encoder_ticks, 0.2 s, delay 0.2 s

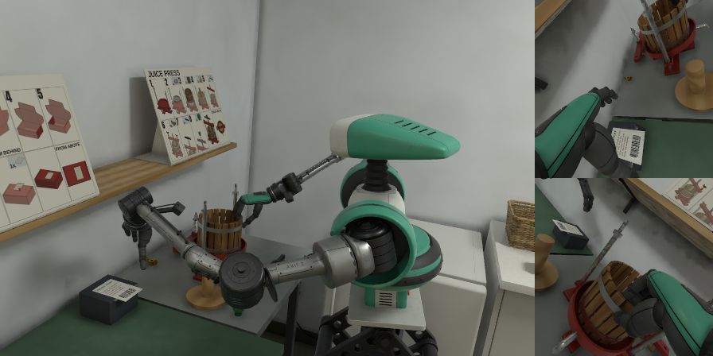R joints 8 111 -18 136 26 -19 79, 462 -247 170, 34 14 -93, 87 32 37, 3, tips 16 37 124, 21 56 125, 3 53 125, -13 57 122, -27 66 109. L joints 78 30 -50 65 86 -80 -38, 627 140 196, 0 -2 -100, -42 91 -2, 96, tips 15 31 112, 21 -124 112, 4 -125 113, -13 -125 109, -30 -121 89. Torso joints 256. Base. Camera 93 1195 775, 19 -94 -28, -97 -22 7
2140,3314,1849,3598,2341,1832,2952,3,16,37,124,21,56,125,3,53,125,-13,57,122,-27,66,109,2941,2392,1482,2788,3022,1134,1611,96,15,31,112,21,-124,112,4,-125,113,-13,-125,109,-30,-121,89,256,0,0,2048

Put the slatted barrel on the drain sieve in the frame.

2265,3224,1748,3601,2442,1790,2779,0,12,74,103,19,29,111,4,42,119,-13,54,121,-28,63,109,2938,2392,1482,2789,3022,1136,1610,96,15,32,112,21,-124,112,4,-125,114,-12,-125,109,-30,-120,89,257,0,0,2048
